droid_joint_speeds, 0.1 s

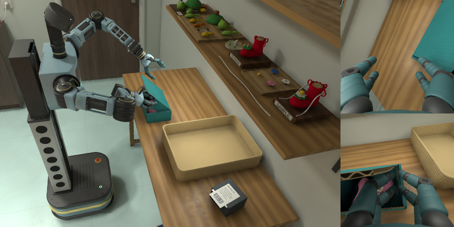R joints 92 37 -115 129 -164 85 25, 505 -97 133, 86 -2 -50, -7 -99 -8, 0, tips 19 -6 131, 19 8 130, -19 8 131, -19 -6 130. L joints 118 47 -122 110 -113 44 -81, 589 145 196, 65 -21 -73, -73 -44 -52, 84, tips 19 50 131, 19 -50 131, -19 -50 131, -19 50 131. Torso joints 647. Base. Camera 211 -1249 1070, 25 72 -64, 96 -28 7

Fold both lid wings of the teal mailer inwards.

[0.00, 0.00, 0.00, 0.00, 0.00, 0.00, 0.00, 1.00, 0.000, 0.000, 0.000, 0.000, 0.000, 0.000, 0.000, 0.000, 0.000, 0.000, 0.000, 0.000, -0.29, -0.78, 0.11, -0.90, 0.50, -0.15, -1.03, 0.24, 0.000, 0.000, 0.000, 0.000, 0.000, 0.000, 0.000, 0.000, 0.000, 0.000, 0.000, 0.000, 0.000, 0.000, 0.000, 0.00]
